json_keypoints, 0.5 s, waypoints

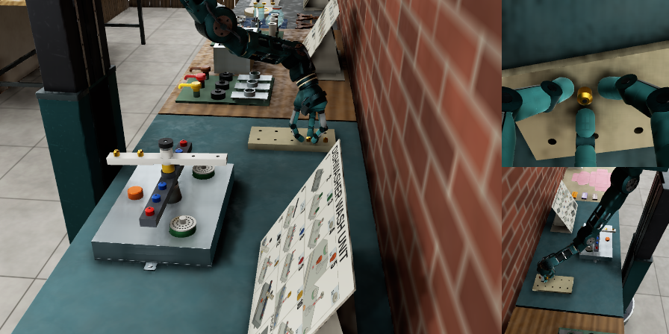R 474 206 835, 0 0 -100, -81 59 0, 26, tips 0 -21 152, 19 11 152, -18 11 152. Base. Camera 545 -1183 1504, -15 86 -49, 99 17 0
{"arm": {"points": [473.5, 206.5, 955.3, 492.2, 192.9, 835.4, 455.2, 219.9, 835.3], "thumb": [0.0, -20.8, 152.5], "index": [18.7, 10.8, 152.4], "middle": [-18.3, 10.6, 152.4]}, "base": [0.0, 0.0, 0.000]}

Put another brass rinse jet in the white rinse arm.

{"arm": {"points": [473.8, 206.4, 955.2, 488.7, 195.5, 835.2, 458.6, 217.4, 835.2], "thumb": [0.0, -16.4, 152.4], "index": [14.7, 8.8, 152.4], "middle": [-14.3, 8.5, 152.4]}}
